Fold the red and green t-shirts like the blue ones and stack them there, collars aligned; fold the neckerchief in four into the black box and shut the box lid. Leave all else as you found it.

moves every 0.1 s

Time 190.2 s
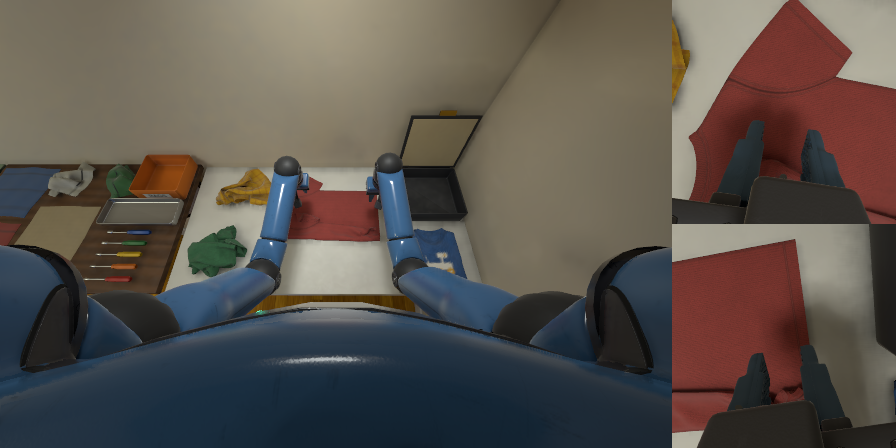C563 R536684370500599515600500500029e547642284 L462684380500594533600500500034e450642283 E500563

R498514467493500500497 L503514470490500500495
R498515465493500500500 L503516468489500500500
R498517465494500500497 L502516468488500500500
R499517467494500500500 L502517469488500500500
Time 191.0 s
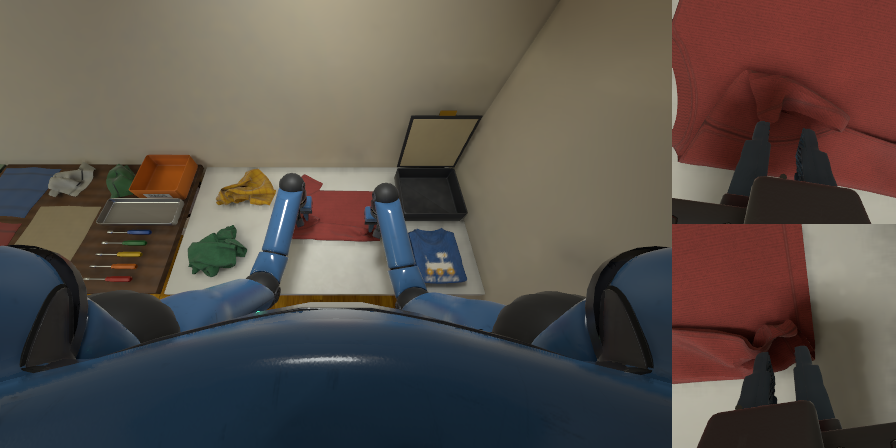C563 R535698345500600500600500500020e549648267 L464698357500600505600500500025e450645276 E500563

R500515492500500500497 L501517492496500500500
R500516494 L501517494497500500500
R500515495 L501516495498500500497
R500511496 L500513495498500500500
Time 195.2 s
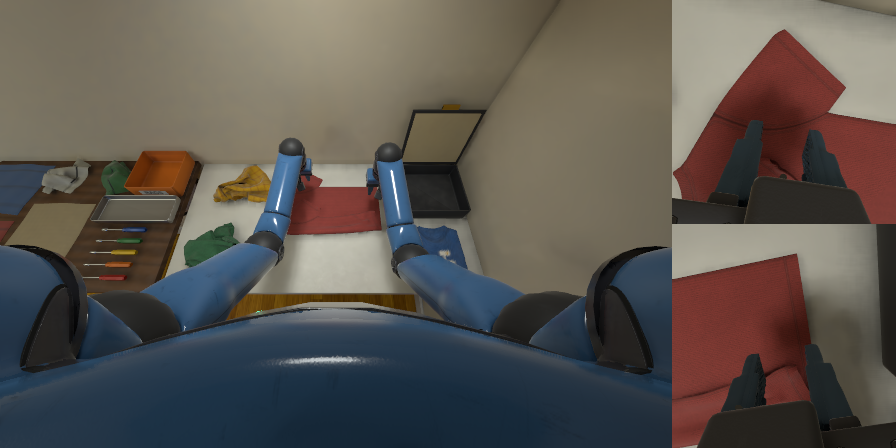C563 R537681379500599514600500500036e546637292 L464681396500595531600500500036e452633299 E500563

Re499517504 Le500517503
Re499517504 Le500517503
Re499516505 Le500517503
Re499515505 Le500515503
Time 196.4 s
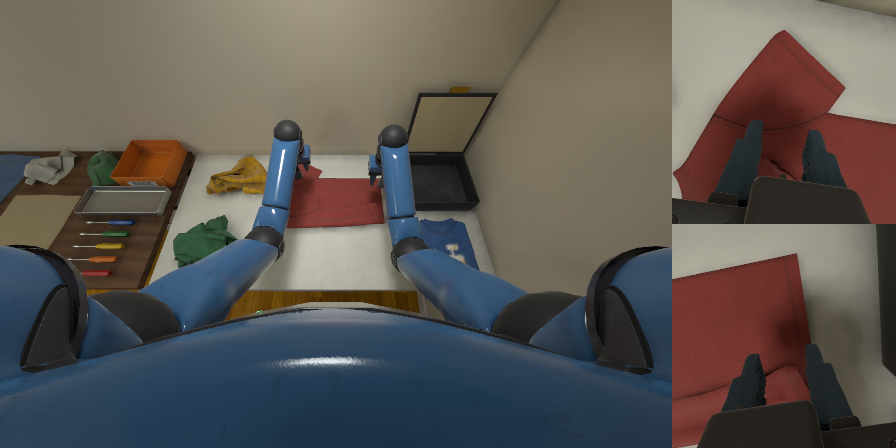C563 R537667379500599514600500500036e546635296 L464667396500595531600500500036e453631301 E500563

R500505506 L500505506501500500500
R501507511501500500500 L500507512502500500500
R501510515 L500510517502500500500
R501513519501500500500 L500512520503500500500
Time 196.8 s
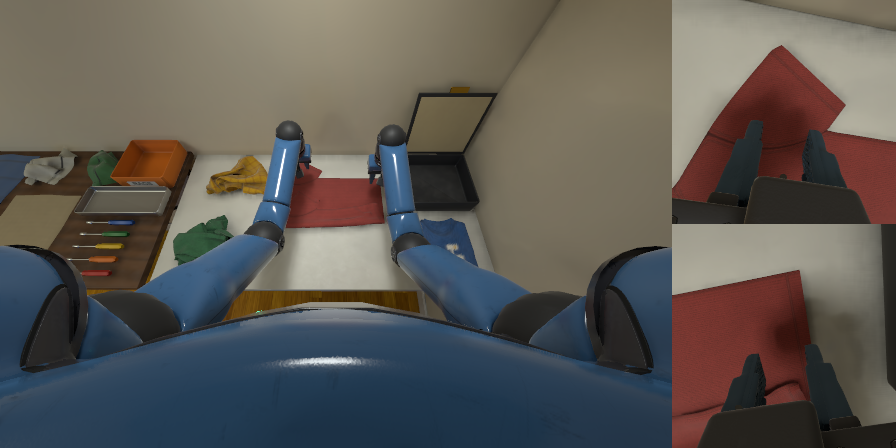C563 R537671384500599514600500500036e546633298 L464670402500594534600500500036e453629304 E500563

R501514521501500500497 L501513522503500500500
R501515522501500500497 L501515523503500500500
R501516522502500500500 L500515524504500500500
R501516520 L500515522504500500500
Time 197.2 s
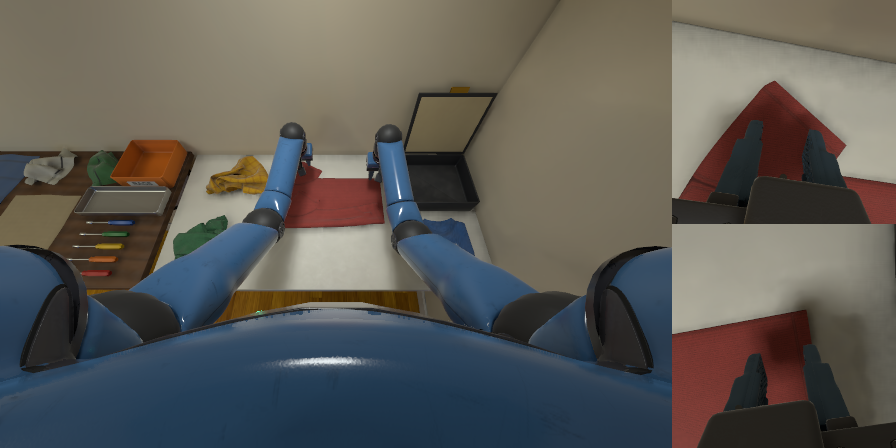C563 R537678394500599516600500500033e546628305 L464677413500592538600500500036e453623310 E500563

R501515518 L500514519503500500497
R501513514501500500500 L500513515502500499500
R500512510 L500511511502500499500
R500511506501500500500 L500510506
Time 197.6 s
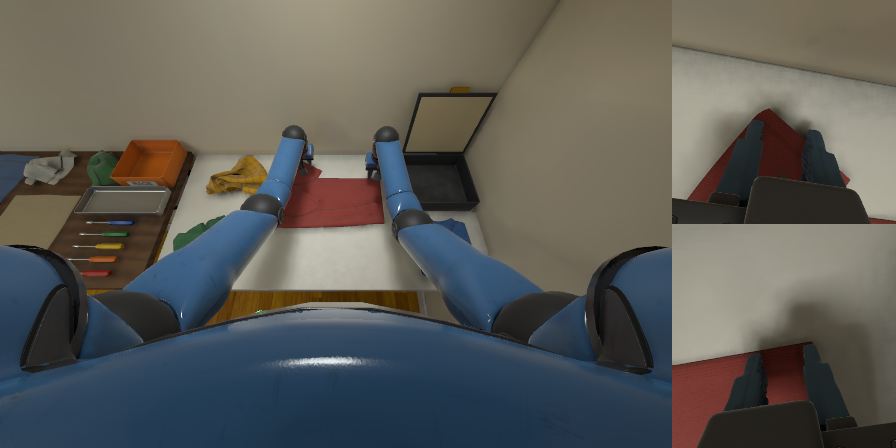C563 R537684400500599517600500500033e546623310 L464683419501591541600500499033e454616316 E500563

R500509503 L500510503
R500509502 L500509502
R500508502 L500507502
R500506501 L500506501
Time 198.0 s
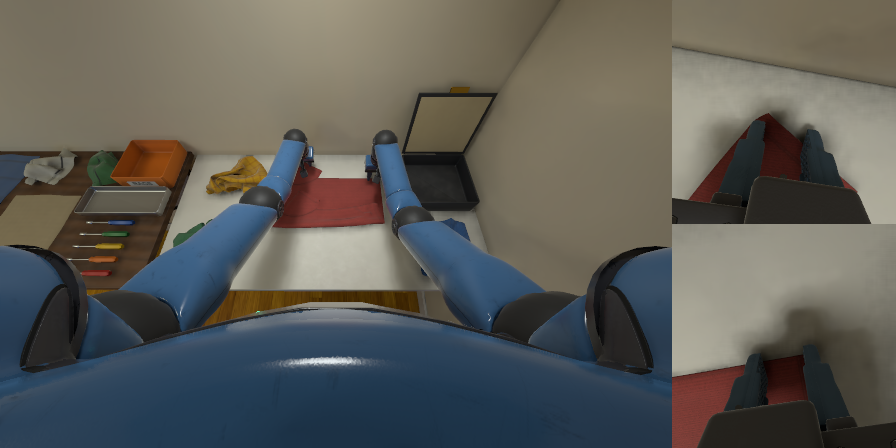C563 R537688401500599517600500500033e545622312 L464687420501591541600500499033e454613319 E500563

R500503501 L500504501
R500502500
hold
hold
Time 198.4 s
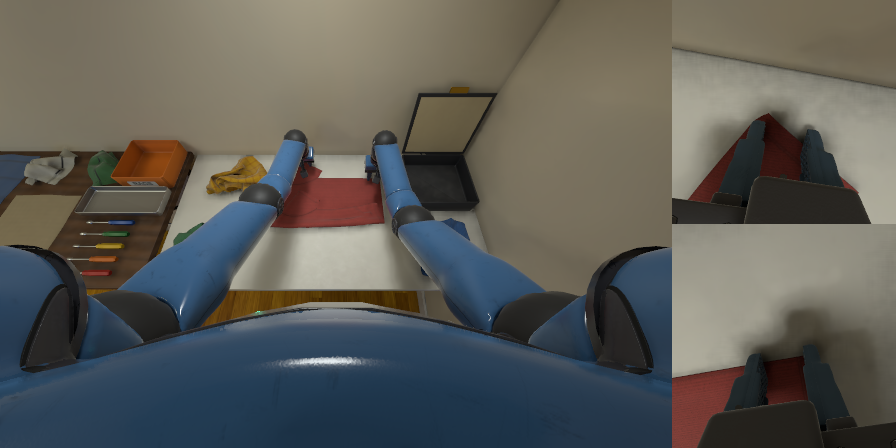C563 R537688401500598517600500500033e545622312 L464687420501591541600500499033e454611320 E500563

R499502500500500500491 L500502500499500500492
R498502500500500500490 L500502499500500500490
R498502500500500500490 L500502499500500500490
R498502500500500500490
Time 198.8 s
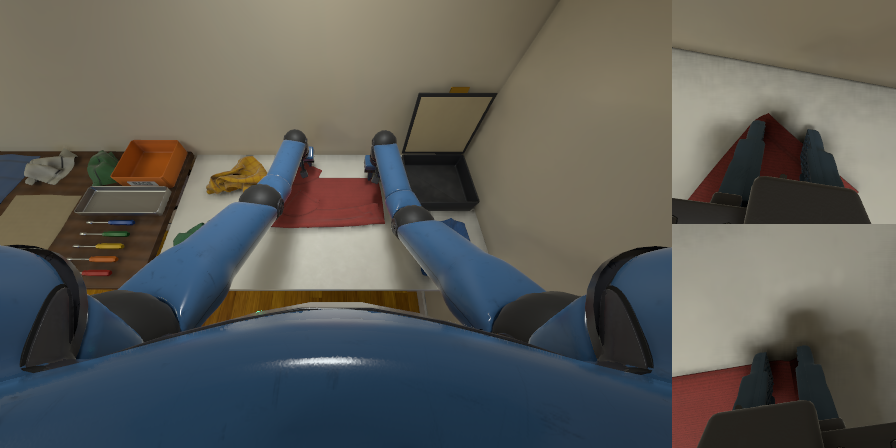C563 R537688401500598518600500500023e545622312 L464687420501591541600500499026e454612320 E500563

R498502500500500500490
R498502500500500501490 L500502500500500500490
R497502499499500501490 L500502500500500500490
L500502499499500500493
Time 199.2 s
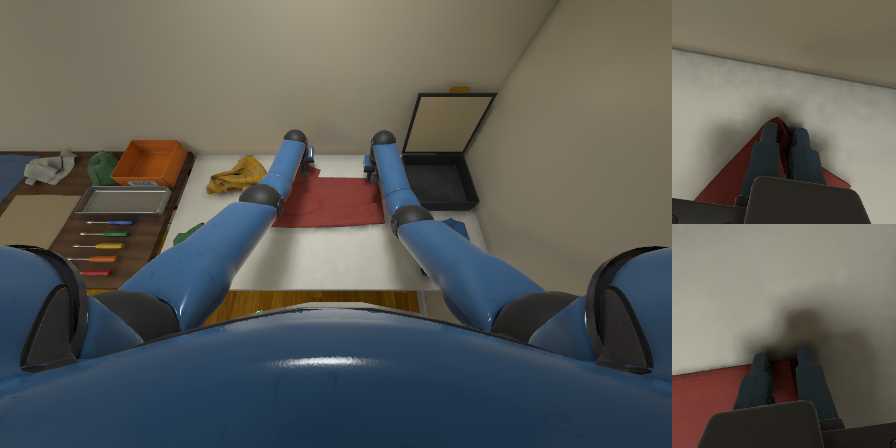C563 R536688401500599517600500500023e545622312 L464687420500591541600500499013e454611320 E500563

R498502500500500500500 L500502499499500500493
R498502500 L500502500500500500493
R498502499
R499502499500500500493
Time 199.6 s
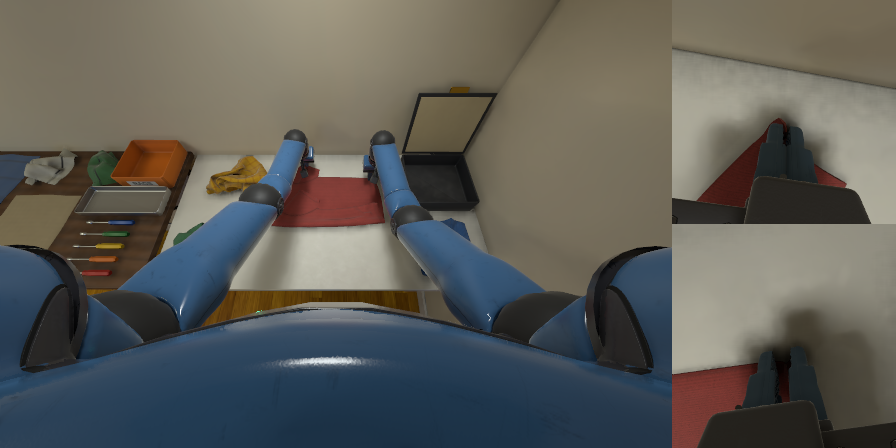C563 R536688401500598518600500500007e545622312 L464687420501591541600500499004e454611320 E500563

R499502499499500500493
hold
hold
hold
R500500500501500500500 L500498499
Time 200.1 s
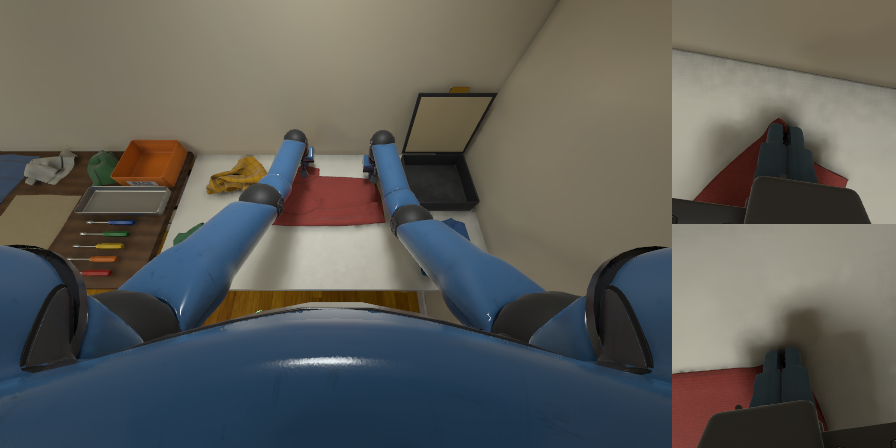C563 R535688401500599517600500500005e545621313 L464687420501591541600500499004e454611320 E500563

R500497499502500500500 L500493499501500500500
R499495499503500500500 L500489498
R499494499504500500500 L500487497502500500500
R500494497504500500500 L500487495503500500500
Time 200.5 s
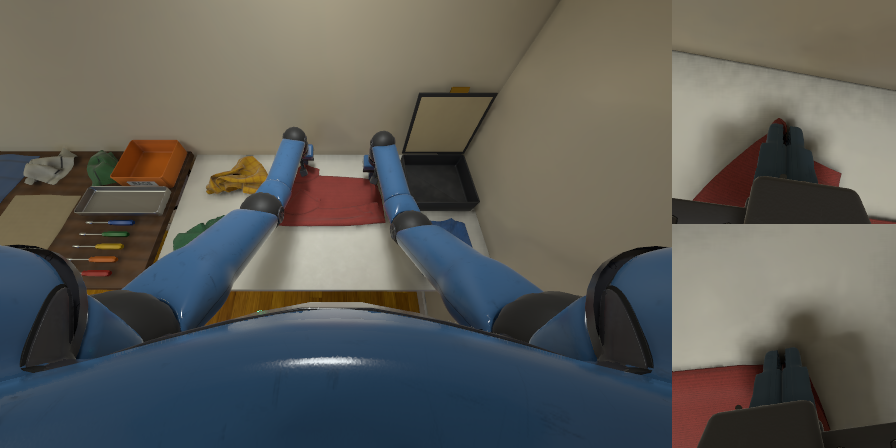C563 R535686401500598521600500500005e545625309 L464683419501590543600500499004e454617316 E500563

R500494497504500500500 L500487493
R500494497504500500500 L500486492502500500500
R500494496504500500500 L500485491503500500500
R500494495504500500500 L500486487503500500500
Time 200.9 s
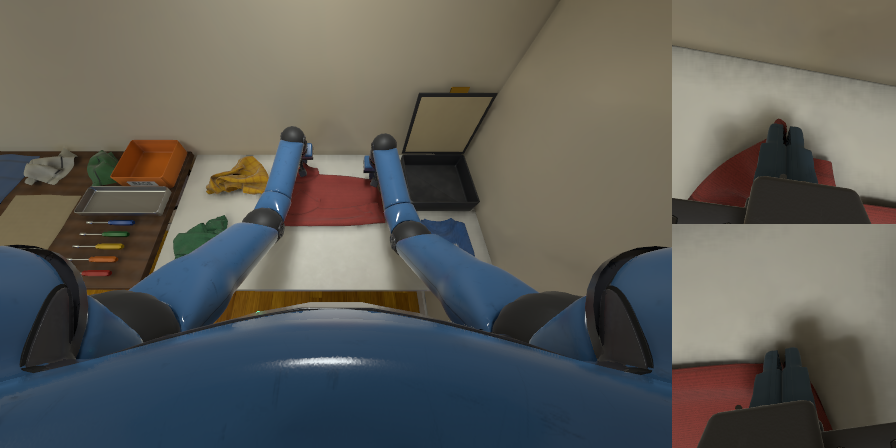C563 R535684399500596527600500500005e545629304 L464677416501589546600500499004e453624309 E500563

R500493494504500500500 L500486485503500500500
R501493493505500500500 L500486483503499500500
R501493491505500500500 L500486481503499500500
R501494491505500500500 L500487478503500501500
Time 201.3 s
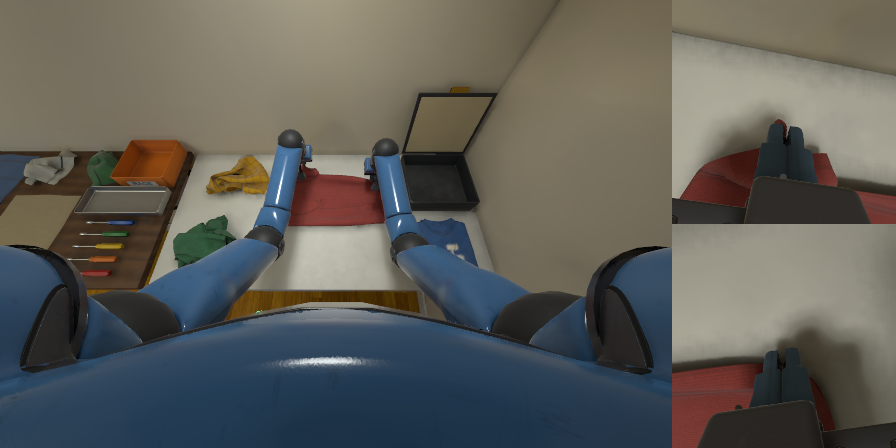C563 R536681396500594534600500500005e546634297 L464671408500586551600499500004e453632300 E500563

R500494491505500500500 L500489476503500501500
R500495490505500500500 L500490474503500500500
R501495489505500500500 L499491473503500500500
R501496488506500500500 L499494472503500500500
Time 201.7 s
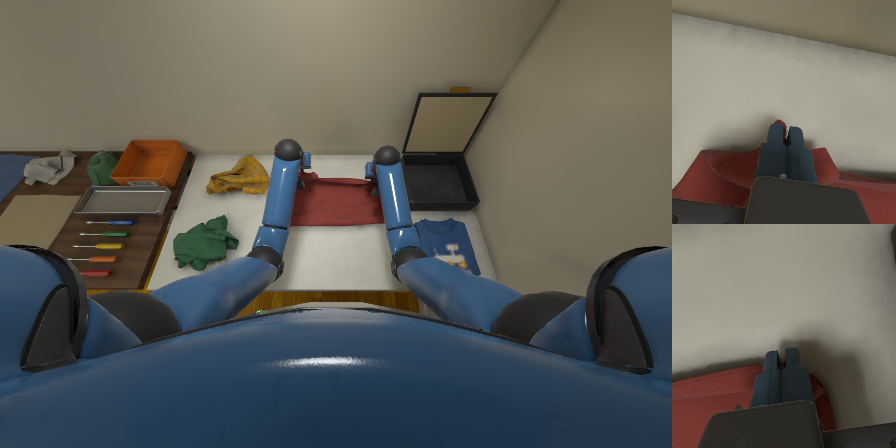C563 R536678392500591541600500500005e546639290 L464666397500584555600500500004e452639289 E500563

R501497488506500500500 L500496471503500500500
R501498488505500500500 L500497471503500500500
R500498488505500500500 L500499471503500500500
R500499489506500500500 L500502472503500500500
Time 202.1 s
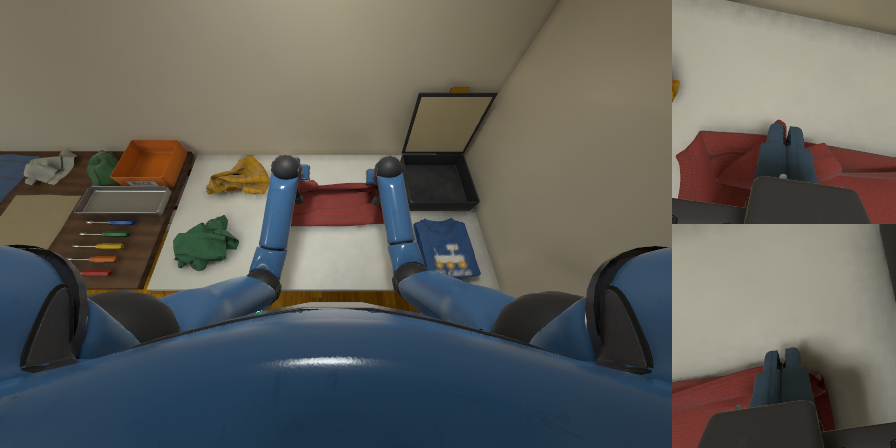C563 R536677387500587549600500500005e547643281 L464665384500581559600500500004e450645276 E500563

R500500489506500500500 L500504473503500500500
R501501489505500500500 L500505474503500500500
R501502490505500499500 L500507475503500500500
R500503491505500499500 L500509478503500500500
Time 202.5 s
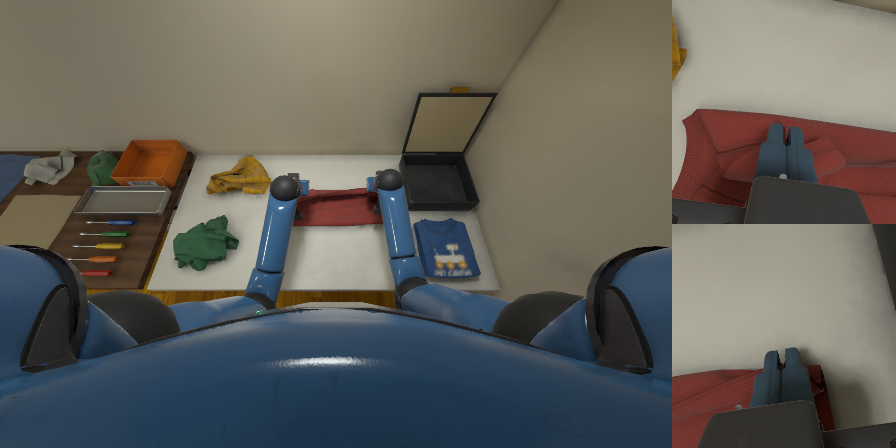C563 R536678382500583556600500500005e548646272 L464667372500578563600500500004e448649262 E500563

R500503492505500500500 L500510480503500500500
R500503493505500500500 L499511482502500500500
R500504493505500500500 L500512484502500500500
R501504494505500500500 L500512487503500500500
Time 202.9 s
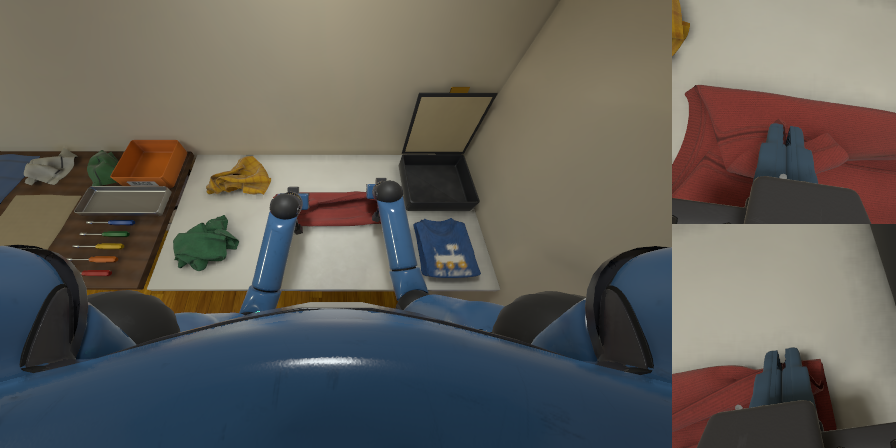C563 R536679379500578562600500500005e549648265 L464672364500575566600500500004e446650251 E500563

R501504496504500500500 L500512489503500500500
R500505497504500500500 L500513492502500500500
R500505497504500500500 L500513494502500500500
R500505498503500500500 L500512495502500500500
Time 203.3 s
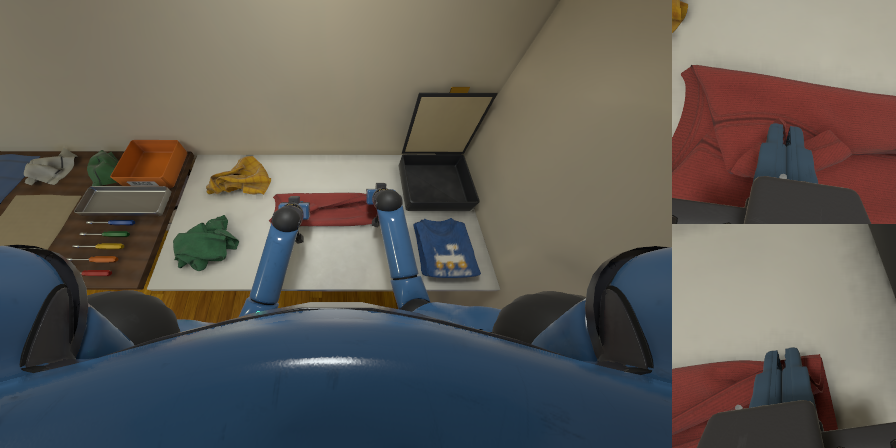C563 R536681377500574567600500500005e550649260 L464677360500573569600500500004e444650244 E500563

R500504499503500500500 L500511496502500500500
R500504499503500500500 L500510498502500500500
R500504499503500500500 L500508499502500500500
L500505499
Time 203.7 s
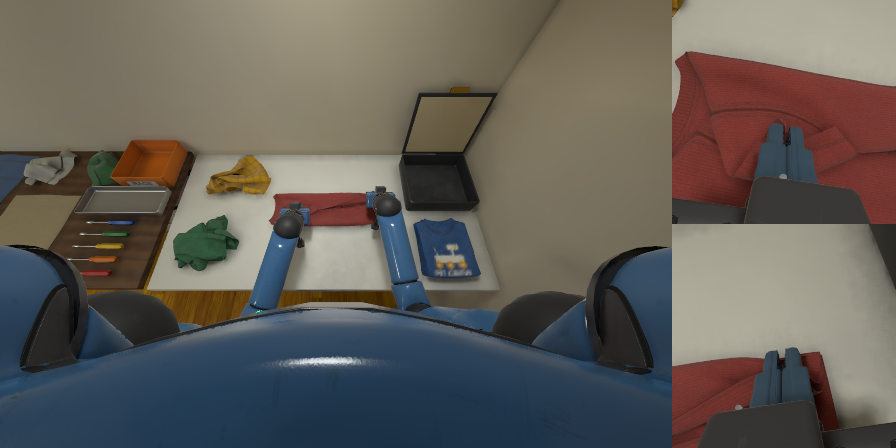C563 R536683377500571570600500500005e550650257 L464682359500571571600500500004e443650241 E500563

hold
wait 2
L500499500
R501499501 L500497502
R501498502 L500494505
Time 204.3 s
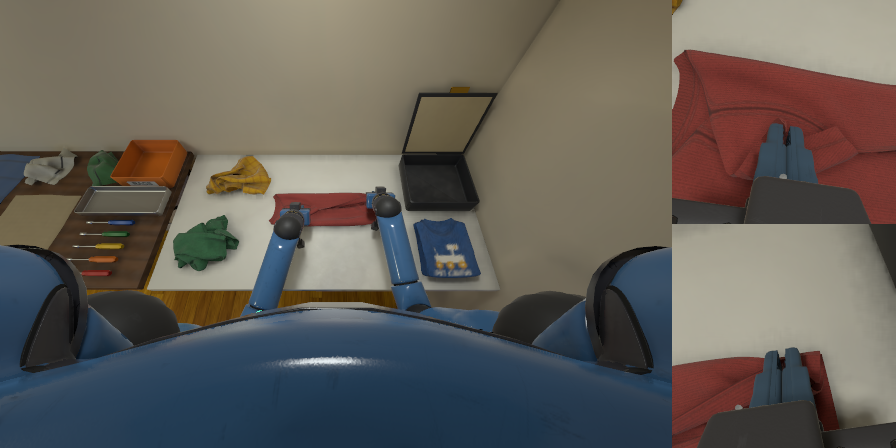C563 R537683377500571571600500500005e550650257 L464682360500571571600500500004e443650242 E500563

R500496504 L500490509
R500495506 L500486512
R500494507 L500483515
R500493508 L499482517
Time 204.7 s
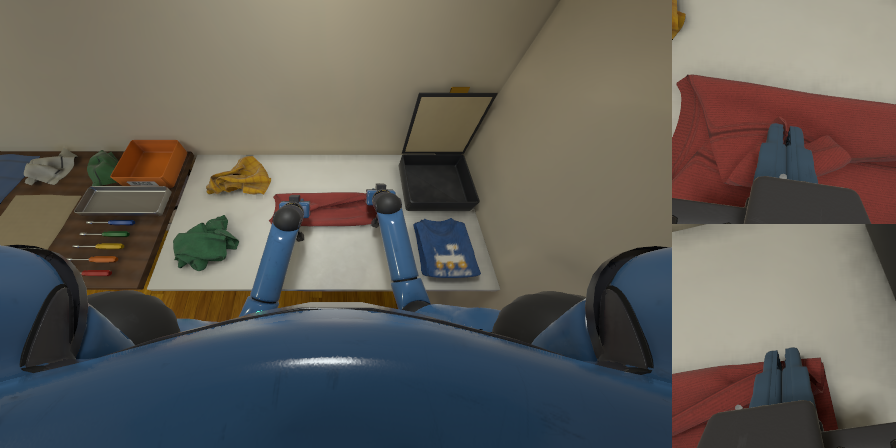C563 R536681379500571571600500500005e550649259 L464676365500571571600500500004e445650247 E500563

R500493509 L500482519
R501494510 L500484519
R501496510 L500486519
R500497509 L500489519
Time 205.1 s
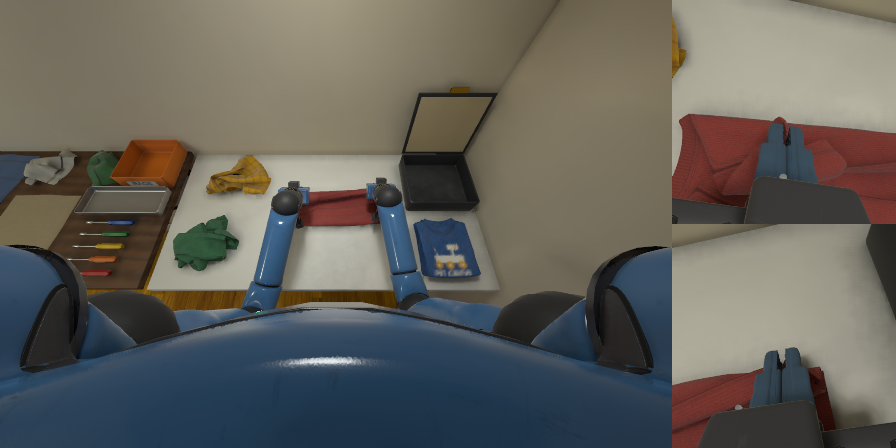C563 R537679383500571571600500500005e549648264 L464670372500571571600500500004e447650257 E500563

R500499509 L500493520
R500499511 L500495521
R500499513 L500496523
R500500514 L500496525
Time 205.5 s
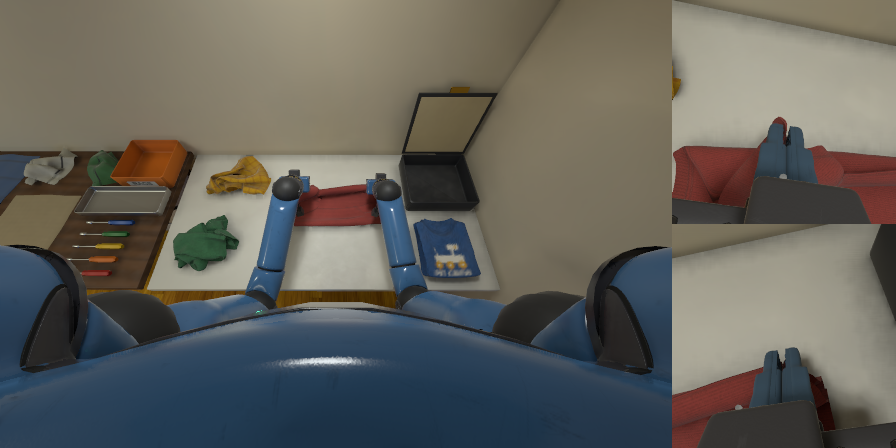C563 R537678388500571571600500500005e549647269 L464667383500571571600500500004e449648266 E500563

R500500514 L501497526
R500500514 L501497525
R500499513 L500497522
R500499511 L499497519
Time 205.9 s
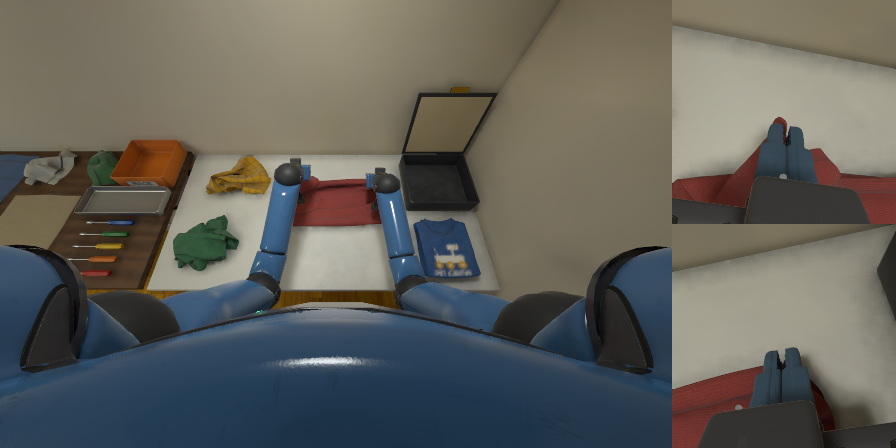C563 R537678395500571571600500500005e548646274 L464666394500571571600500500004e450645276 E500563

R500499507 L500498514
R500499504 L500499509
L500500502
R500500498 L500501495
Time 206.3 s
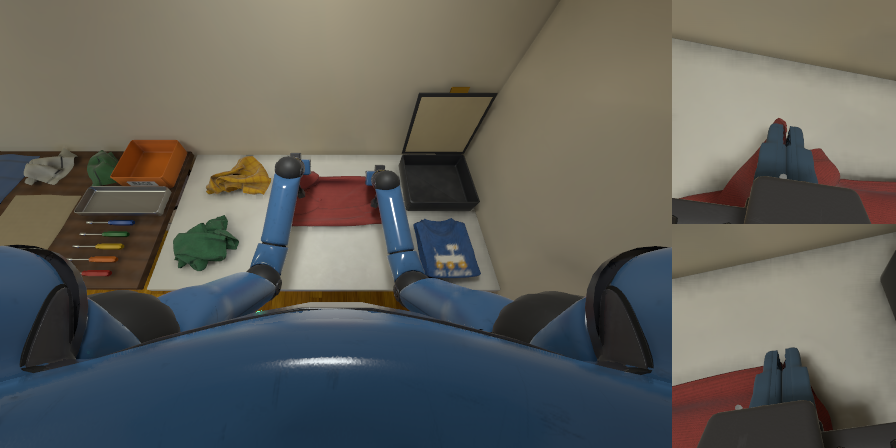C563 R537678397500571571600500500005e548645277 L464665398500571571600500500004e451643280 E500563

R500500494 L500502489
R500499492 L500504485
R500500491 L500505483
R500500491 L500506482
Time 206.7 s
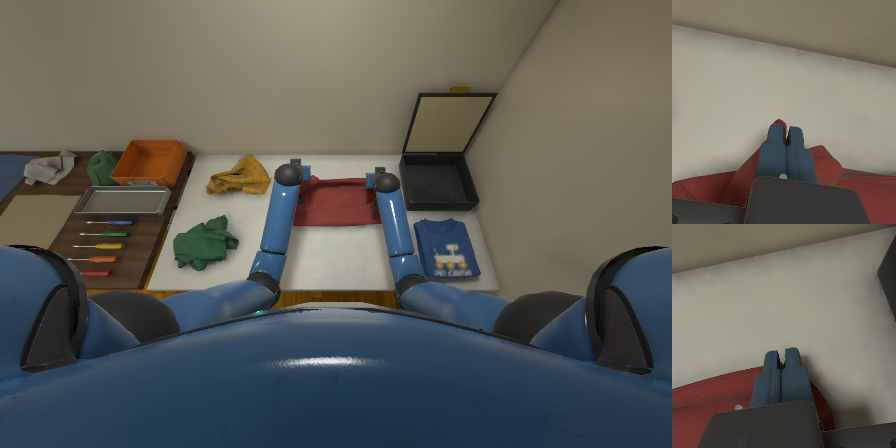C563 R537678394500571571600500500005e548646274 L464667392500571571600500500004e450645274 E500563

R500500491 L500506482
R500500492 L500507484
R500502492 L500509485
R500502493 L500510486
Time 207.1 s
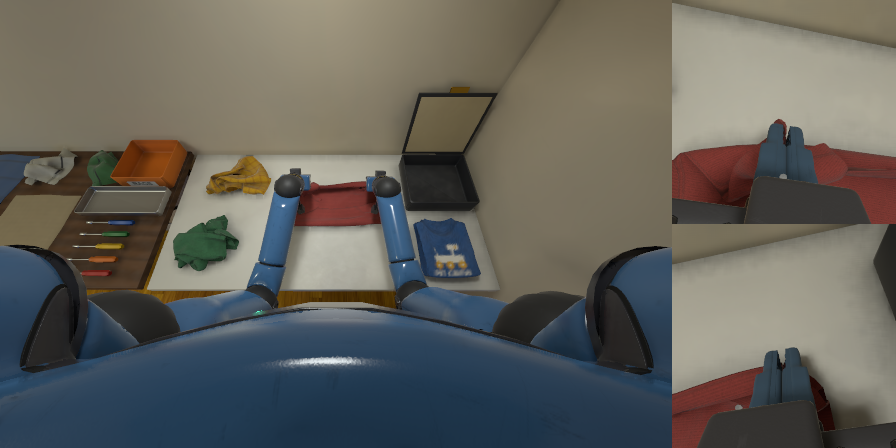C563 R537679390500571571600500500005e549647270 L464670385500571571600500500004e449648267 E500563

R499502493 L500511486
R499504493 L500513485
R500505493 L500514485
R500504493 L500514486
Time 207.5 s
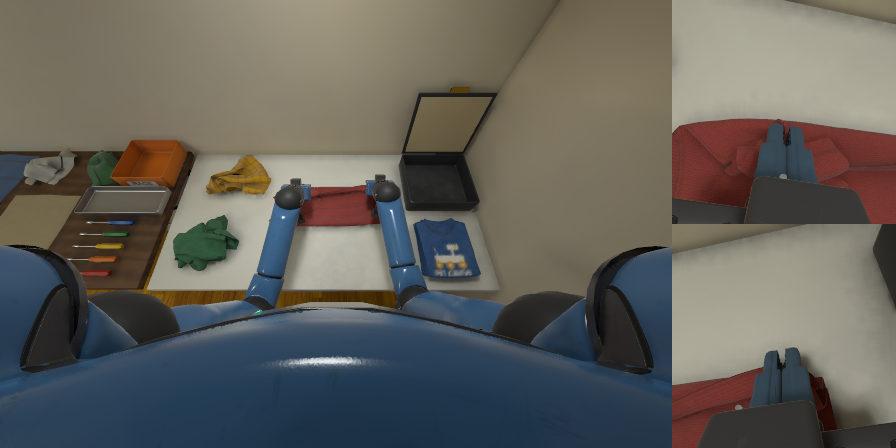C563 R537681387500571571600500500005e549648267 L464676378500571571600500500004e448649260 E500563

R500504494 L500513488
R500504495 L500511490
R500503496 L500508493
L500505495
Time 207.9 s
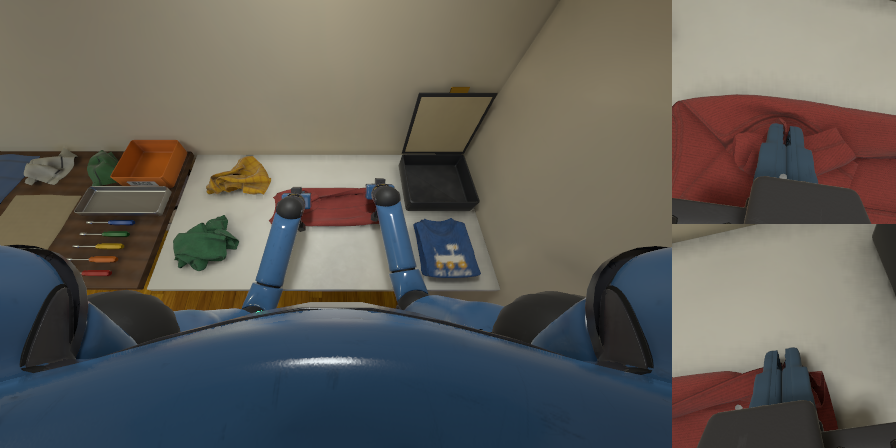C563 R536682385500571571600500500005e549648265 L464681374500571571600500500004e447650255 E500563

R501500499 L500503497
hold
R500500500
hold
R500500500500500500503 L500500500500500500504
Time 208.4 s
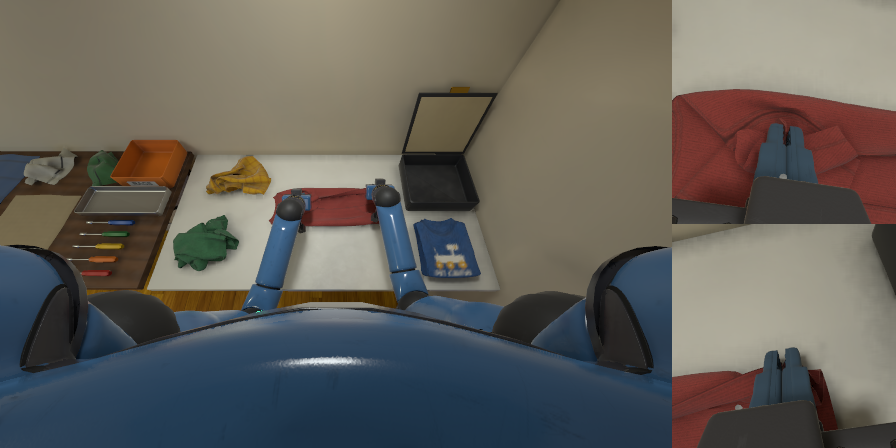C563 R537682385500571571600500500005e549648265 L464682373500571571600500500004e446650254 E500563

hold
R500500500500500500506 L500500500500500500508
hold
R500499500500500500505 L500499500500500500506
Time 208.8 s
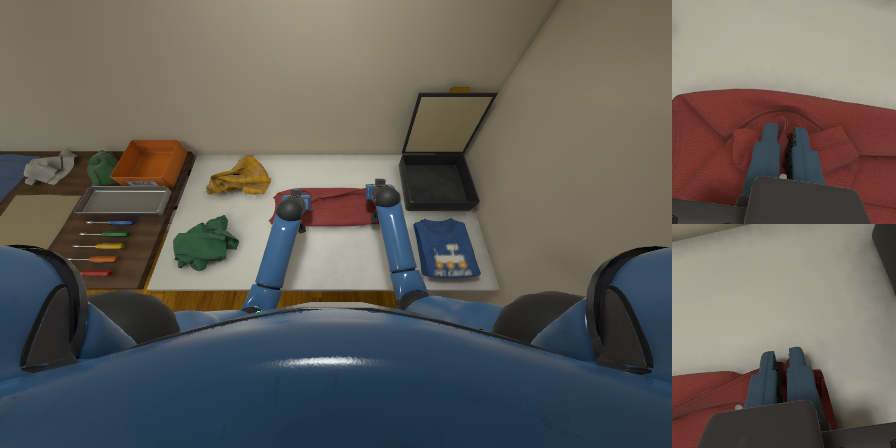C563 R537683385500571571600500500016e549648265 L464682373500571571600500500018e446650254 E500563

hold
hold
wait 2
R500500499 L500500498
R500500497500500500503 L500500497500500500503
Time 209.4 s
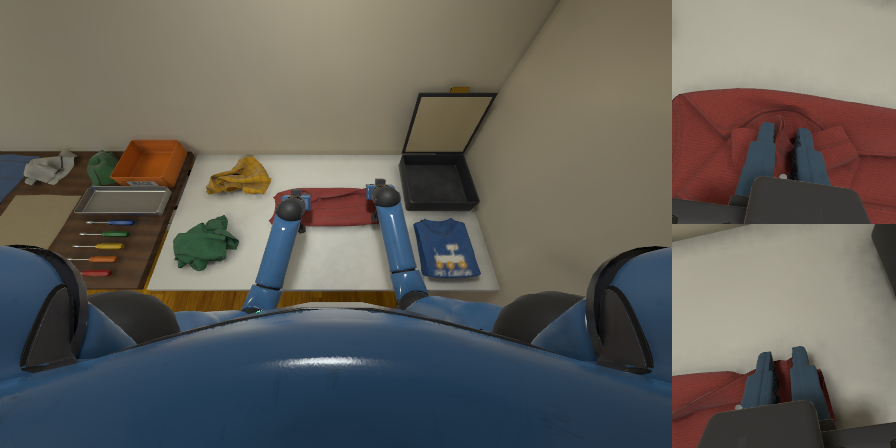C563 R537682384500571571600500500016e549648264 L464682373500571571600500500018e446650254 E500563

R500500496 L500500494500500500503
R500500494 L499499491500500500503
R500500492 L499500489500500500497
R501500491 L500500487
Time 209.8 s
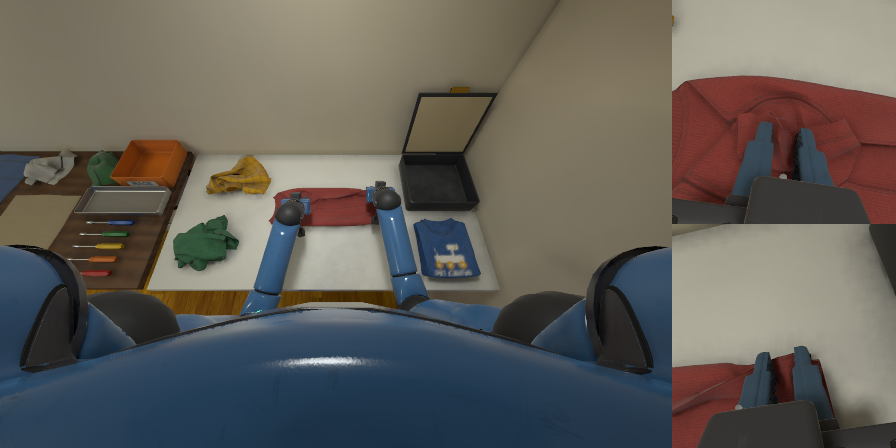C563 R537683382500571571600500500019e550649262 L464682370500571571600500500021e446650251 E500563

R501500491500500500497 L500500485
R501501490 L500500484500500500496
R500500488 L500500483
R500500488500500500509 L499500482500500500503
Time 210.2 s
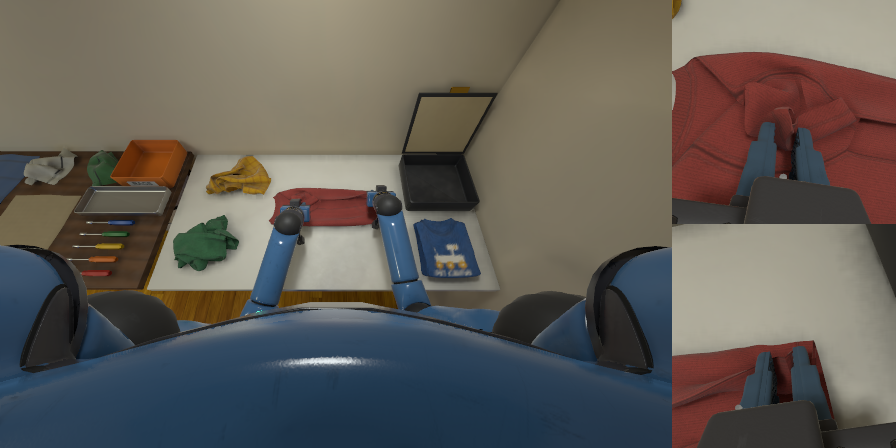C563 R537683377500571571600500500016e550649258 L464682361500571571600500500017e444650244 E500563

R501500488 L499500483
R501500488 L500500483
R501500487 L500500483
R501501488 L499500484
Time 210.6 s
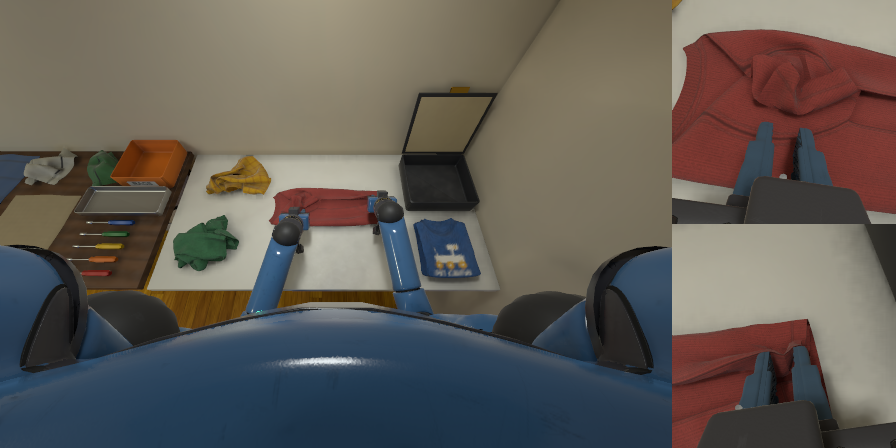C563 R537683371500571571600500500018e551650252 L464682354500571571600500500020e442650237 E500563

R501500488 L499500485
R501499489500500500503 L499500486
R502497489 L498497488
R503494488500500500503 L497494488500500500505
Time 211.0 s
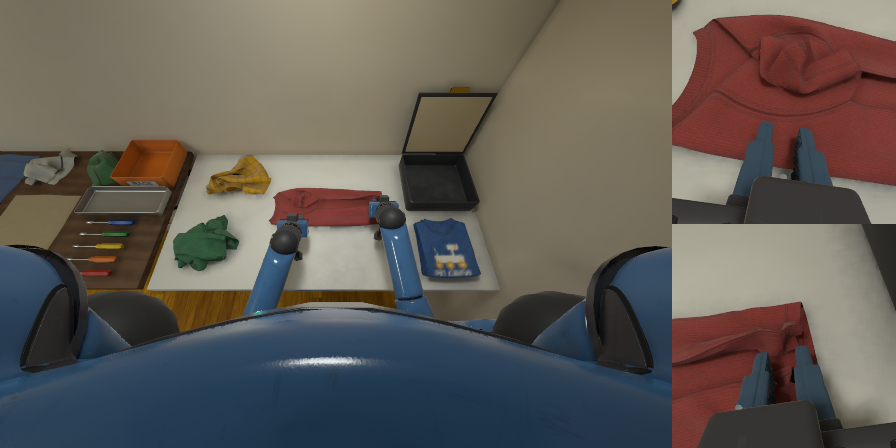C563 R538682366500571571600500500024e552650247 L463681348500571571600500500020e440649231 E500563

R504488487 L495490487
R505485486500500500503 L493486487500500500507
R505483487 L492484489
R505484488500500500503 L492486490500500500503
